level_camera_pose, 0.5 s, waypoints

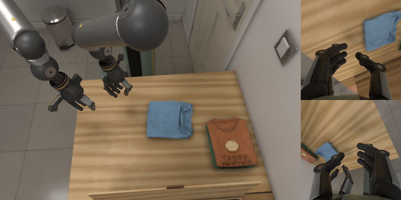R -259 721 359, 28 96 -6, -83 27 49, 32, tips 0 -26 145, 23 24 146, 0 24 147, -23 24 146. L -135 749 436, 17 98 -14, 91 -21 -37, 20, tips 0 21 144, 23 -18 147, 0 -17 146, -23 -19 146. Base. Camera 925, -2 88 47, 100 2 0
R435680340528596494417527549032t500500500i500500500m500500500r500500500 L466687359517598486591479463020t500500500i500500500m500500500r500500500 B500500500

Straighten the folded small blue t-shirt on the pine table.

Rr500501500 L486696354511599493596488475015t500496500i500502500m500502500r500503500
